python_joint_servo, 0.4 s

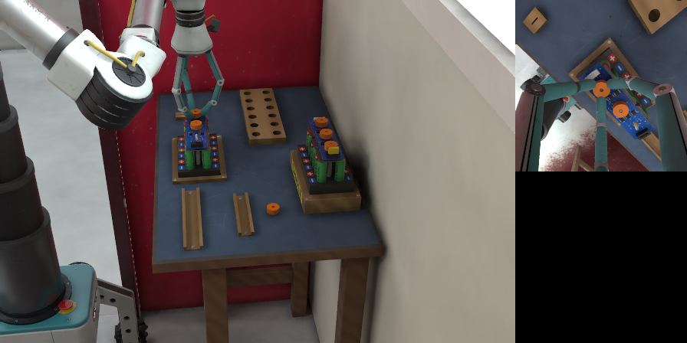R joints 48 22 -73 116 54 -104 154, 435 18 99, -1 1 -100, 33 -94 -1, 19, tips 0 -15 199, 14 8 199, -14 8 199. Torso joints 454. Camera 410 -1320 804, 10 83 -55, 99 -12 -1
arm.servo_j([0.837, 0.382, -1.277, 2.016, 0.941, -1.816, 2.687])
arm.gripper.move(0.019)
arm.move_thumb(0.000, -0.015, 0.199)
arm.move_index(0.014, 0.008, 0.199)
arm.move_middle(-0.014, 0.008, 0.199)
torso.move(0.454)

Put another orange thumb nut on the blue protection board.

arm.servo_j([0.882, 0.399, -1.319, 2.027, 0.971, -1.784, 2.426])
arm.gripper.move(0.006)
arm.move_thumb(0.000, -0.016, 0.199)
arm.move_index(0.015, 0.008, 0.199)
arm.move_middle(-0.014, 0.009, 0.199)
